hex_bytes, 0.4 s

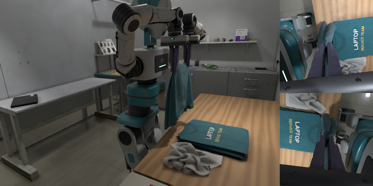R 169 147 911, 0 100 0, -86 0 51, 7. L 285 147 1110, 0 100 0, 86 0 -50, 7. Base. Camera 554, -1 28 96, 100 4 0

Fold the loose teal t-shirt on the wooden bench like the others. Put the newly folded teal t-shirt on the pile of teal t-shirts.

7FE7B5934800800800F247FA846930800800800F77800800800
